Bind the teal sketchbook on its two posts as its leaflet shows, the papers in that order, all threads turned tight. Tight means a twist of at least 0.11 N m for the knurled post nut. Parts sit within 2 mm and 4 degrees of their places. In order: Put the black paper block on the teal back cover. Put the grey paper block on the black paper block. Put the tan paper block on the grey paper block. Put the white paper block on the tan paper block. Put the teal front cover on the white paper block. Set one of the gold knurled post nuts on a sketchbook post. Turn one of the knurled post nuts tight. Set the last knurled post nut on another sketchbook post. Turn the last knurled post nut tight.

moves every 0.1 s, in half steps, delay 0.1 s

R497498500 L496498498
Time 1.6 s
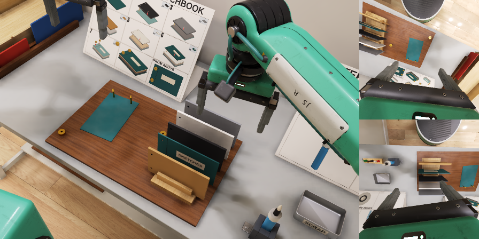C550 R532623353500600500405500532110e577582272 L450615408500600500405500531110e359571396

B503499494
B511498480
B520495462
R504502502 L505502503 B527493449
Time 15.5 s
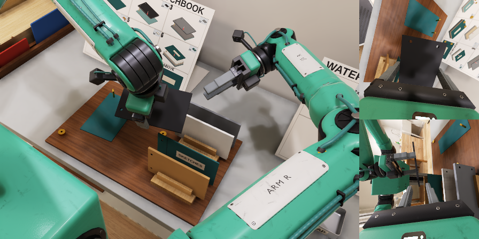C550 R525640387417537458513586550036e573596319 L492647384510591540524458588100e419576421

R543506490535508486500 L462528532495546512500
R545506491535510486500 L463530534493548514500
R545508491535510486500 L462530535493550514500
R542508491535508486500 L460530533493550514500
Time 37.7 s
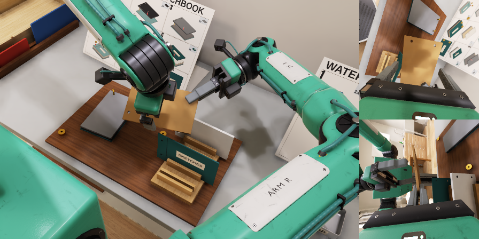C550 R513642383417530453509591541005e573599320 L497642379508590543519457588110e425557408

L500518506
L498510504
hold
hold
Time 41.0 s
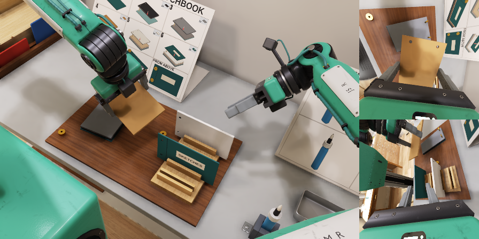C550 R538643376423563490533552579036e586591289 L477658396516595525576472559100e393570424

R530524483535508486500 L462530532493552514500e445530512
R528528487534508487500 L464532528493552514500e455530509
R525534489534510487500 L467534526493552514500
R522536492532508489500 L470536523493552514500
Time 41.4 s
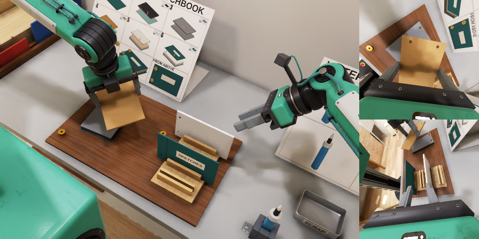C550 R545649373430570512542526587036e589594274 L469665403514598515595483527100e381576426

R520532493529506488500 L471534519493552514500
R515526496522506489500e503514469 L473536515493550514500
R509516498515504493500e502508480 L476536512493548514500
R503508497507502496500e500504494 L481532508493544511500
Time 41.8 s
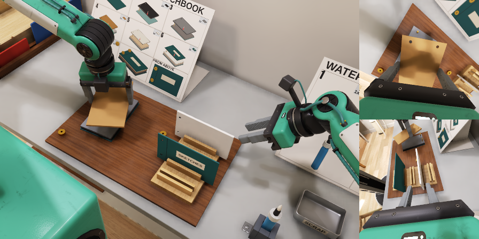C550 R549656372437571531548504588036e590598263 L463673407507600505599493491100e376582428

Re500502500 L485528504495536510500
L488520502498526507500
L493510501498516504500
L494504500498508501500
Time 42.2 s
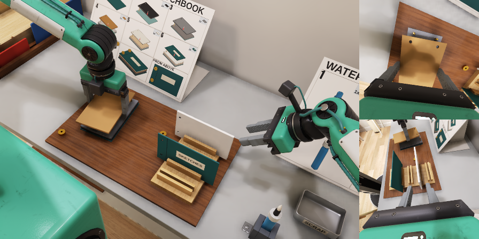C550 R550657371438571534548501587036e591599261 L460680409501600500593499464100e377586429

L497500500
L497500500
hold
hold
R493504504 L502500506
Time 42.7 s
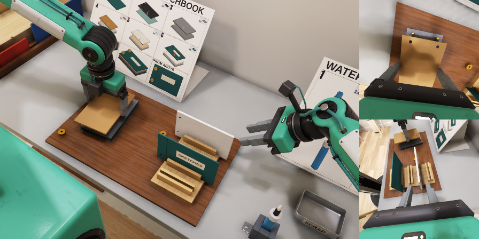C550 R550657371438571534548501587036e591599261 L459681409500600499592500461100e377586429

R485512507 L506502516503500500500
R475524513501500502500 L508506519
R466534516 L506508516e511500501
R461540519 L502508509
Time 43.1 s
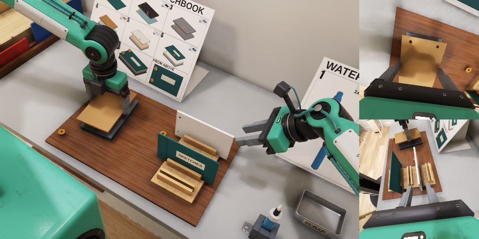C550 R547660373438571534548501588036e591600263 L461681412500600501592500461100e378587429

R461538519 L500506503
R470528514 L499506498
R482518507 L499508498
R491508502 L499508498
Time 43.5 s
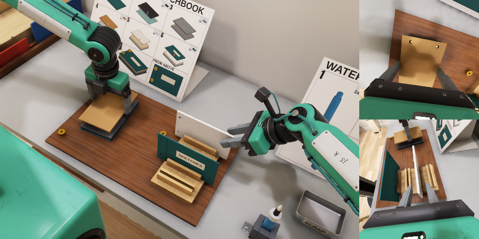C550 R540668377438570534548501588036e591603270 L461683413500600501592500461100e379587429

L499506498
hold
hold
hold
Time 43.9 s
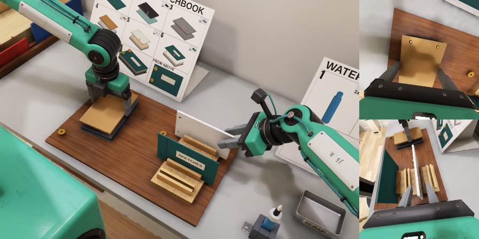C550 R539670378438570534548501587036e591603271 L461685413500600501592500461100e380588430

R499496498 L499500498
R497496497500500497464 L499504498500502500500
Re498488507 L499508498
L499510498
L497514500
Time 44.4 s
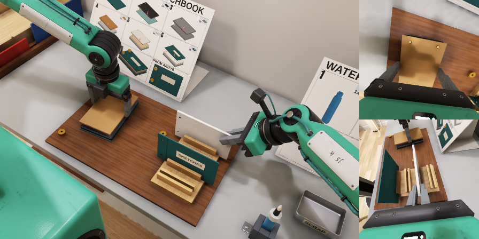C550 R539669377438571534549500587005e590602271 L461687413500600501592500460100e380589430

L498514501
L499508498
hold
hold
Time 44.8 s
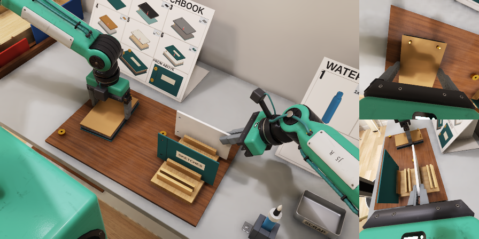C550 R539669377438571534548500587005e590601271 L461689413500600501592500460100e380591430

hold
L499498498500500500510
hold
hold
hold
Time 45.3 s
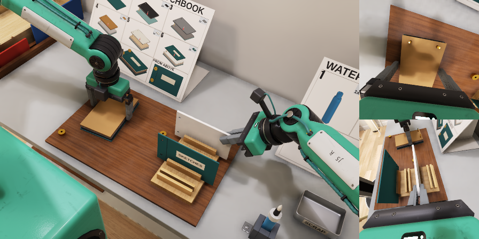C550 R539669377438571534548500587005e590601271 L461689413500600501592500460110e381591430

R497492500 L499492498502498499500
R497482500 L499482498502496499500
R499462498 L499460498500492497500e493478495
R499440498 L500436497502488496500e485464492
R494418500497500503500 L505420490503478495500e481458490
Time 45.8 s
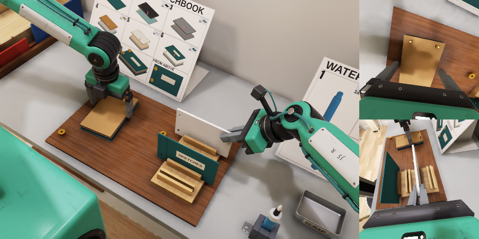C550 R539666378439571534548500587005e590600270 L461685413501600501593500463110e379588430

R489404499491498505500 L510420478505464490500e490462488
R483400501482496507500 L515424471505454488500e493462488
R477404504474494509500 L517426467505450488500e502462487
R470424505469492513500 L518426469505450488500e508456485
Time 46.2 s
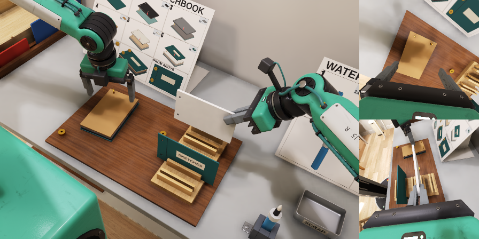C550 R537647378436572528547508588005e589591271 L464668409507600505599494486110e376579427

R467450504466490516500 L520426468507448486500
R469476503465492514500 L519426466507448486500
R470492505466492513500 L519428466507448486500
R470502505466492513500 L520426468507448486500e522446476
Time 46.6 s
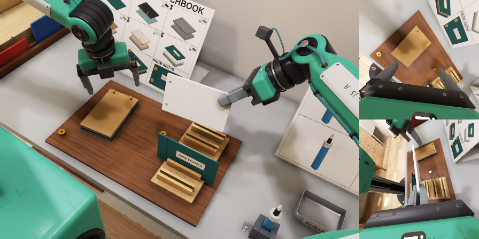C550 R531636379428569507540533585005e586586283 L468653403513598514596484523110e378569423

R469508503466492513500 L519426466507448486500e525442471
R469510503468492514500 L519430466507448486500e530442470
R469512503468492514500 L522434464507448486500e537444466
R470512505466492513500 L530446461507450486500e551446465
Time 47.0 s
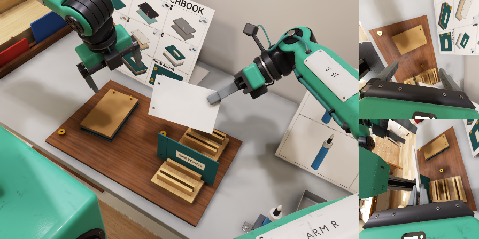C550 R525637380422561485531557576005e583587296 L472638396515596524578473556110e383557417

R470512505466492513500 L539458457506450485500e566450460
R470508507466492513500 L548474452507450486500e585454458
R471510506466492513500 L559494445505452488500e603462455
R473508505469492513500 L564510446505456488500e610474454
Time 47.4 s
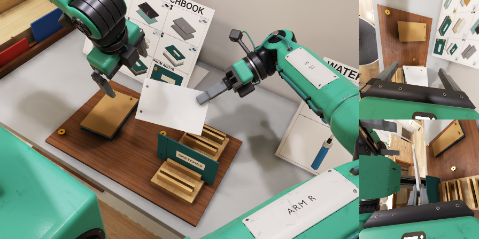C550 R519640381418547467520577561005e578592309 L481629387513593534549464579110e396545408

R475506505473494512500 L559520453504464489500e603488458
R480504504478496508500 L546520461504474492500e579498467
R486502502485496504500 L529514476502484496500e553502479
R489502499493498504500 L514508486500492497500
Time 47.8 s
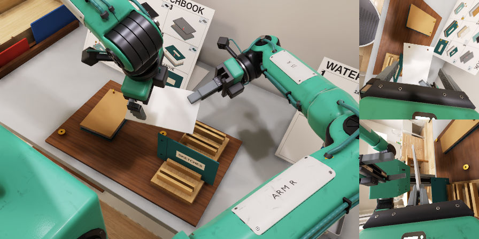C550 R514642383417533454511589544005e573597318 L494632377509591541523458588110e417541399

hold
hold
hold
L500508503
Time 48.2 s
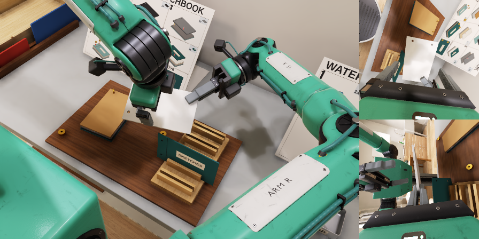C550 R513642383417530453509591541005e573599320 L496633376509591541519458589110e421541397

L502518506
L505532512503502500500
L503542516
L503540516
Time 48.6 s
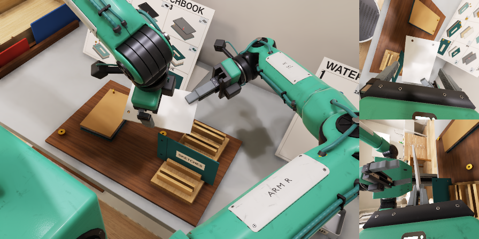C550 R513642383417530453509591541005e573598320 L497637377509590542520457588110e423543398

L502530514502500499500
L501522510
L498516507
L498508504
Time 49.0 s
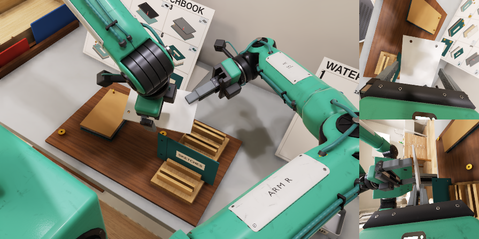C550 R513642383417530453509591541005e573598320 L497644380509590543520456588110e425547400

hold
hold
L499498498500500500460
L499500498500500500460
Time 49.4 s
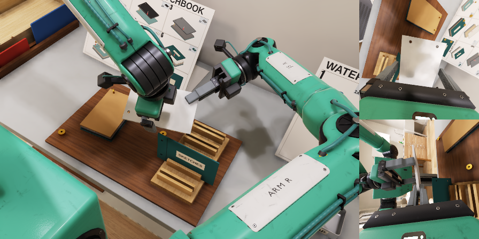C550 R513642383417530453509591541005e573598320 L497646381509590543520456588110e426548400

L497500500500500500460e500498497
L497498500500500500490
L497498497500500500490
L499498498500500500490
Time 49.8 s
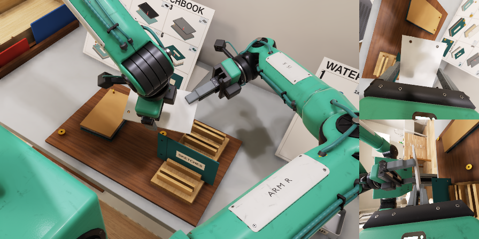C550 R513642383417530453509591541005e573599320 L497646381509590543520456588100e426547400

hold
hold
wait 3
R499498498500500500531
hold
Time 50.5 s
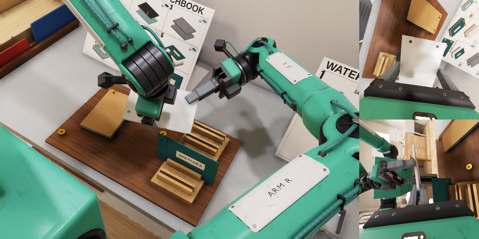C550 R513642383417530453509591541005e573599320 L497646381509590543520456588100e426547400

hold
hold
R501496502
R511492507
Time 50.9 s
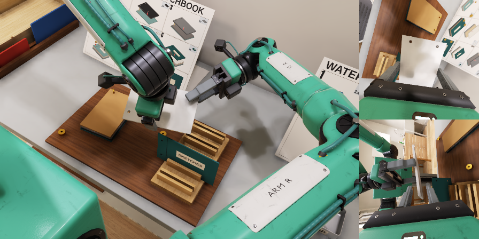C550 R513642383417530453509591541036e573599320 L498646381509590543520456588100e426547400

R526488512502500499500 L492498499
R545484517503500497500 L480498501
R547486500512502495500 L467502510500504500500
R531494469525506489500 L451506520498514504500
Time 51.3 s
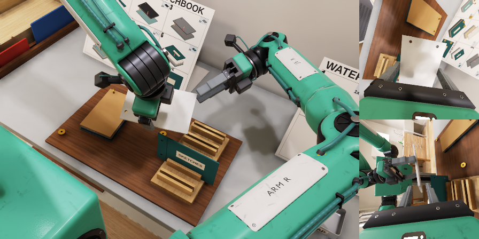C550 R521640386417531454510590543036e572599320 L495646381510590543521456588100e425547400

R519500442534508487500e547468413 L448514525496526508500
R514504433535508486500e545466405 L454520529495538510500
R513506434535508486500 L460528533495546512500
R512506437535508486500 L463530537493548514500e438532542
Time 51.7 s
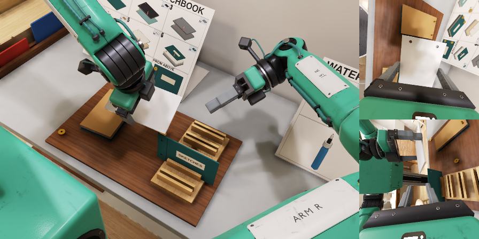C550 R525640374419548468521576562036e581592304 L485650387513592537542461582100e413549407

R515506437535508486500 L463532537493550514500e437534537
R515506440534508487500 L462530532493550514500e436536536
R515508443534508487500 L460530533493550514500e439536533
R516514450534508487500 L460530536493550514500e439536527
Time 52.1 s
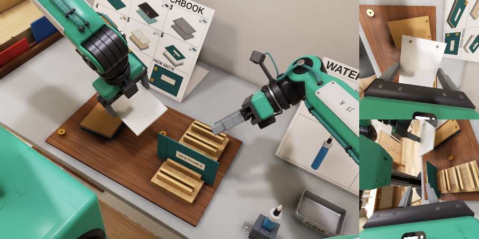C550 R529642361423562487531555578036e588590280 L478657395516595527573470562100e400556416

R516520460535508486500 L462530535493550514500e444536524
R518524469535508486500 L463530534493552514500e447544524
R519528476534508487500 L465532530493552514500e448560531
R520536480534508487500 L467534526493550514500e456562529
